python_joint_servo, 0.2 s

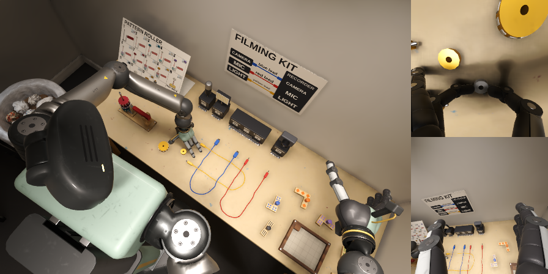R joints 87 133 -58 128 -42 20 -154, 399 -537 600, 92 9 -39, 2 -98 -20, 126, tips 0 -75 145, 23 74 147, 0 74 147, -23 74 147. L joints 72 12 -113 81 -61 -13 50, 468 40 4, 0 0 -100, 32 95 0, 20, tips 0 22 129, 23 -97 134, 0 -16 130, -23 -96 135. Torso joints 856. Base. Camera 64 -264 1217, 36 17 -92, 52 -86 4
right.servo_j([1.523, 2.315, -1.004, 2.236, -0.728, 0.348, -2.689])
right.gripper.move(0.126)
right.move_thumb(0.000, -0.075, 0.145)
right.move_index(0.023, 0.074, 0.147)
right.move_middle(0.000, 0.074, 0.147)
right.move_ring(-0.023, 0.074, 0.147)
left.servo_j([1.261, 0.206, -1.974, 1.413, -1.060, -0.231, 0.881])
left.gripper.move(0.020)
left.move_thumb(0.000, 0.022, 0.129)
left.move_index(0.023, -0.097, 0.134)
left.move_middle(0.000, -0.016, 0.130)
left.move_ring(-0.023, -0.096, 0.135)
torso.move(0.856)
base.move(0.000, 0.000, 0.000)

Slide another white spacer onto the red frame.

left.servo_j([1.262, 0.208, -1.973, 1.416, -1.061, -0.231, 0.881])
left.gripper.move(0.005)
left.move_thumb(0.000, 0.019, 0.128)
left.move_index(0.023, -0.091, 0.138)
left.move_middle(0.000, -0.012, 0.129)
left.move_ring(-0.023, -0.095, 0.136)
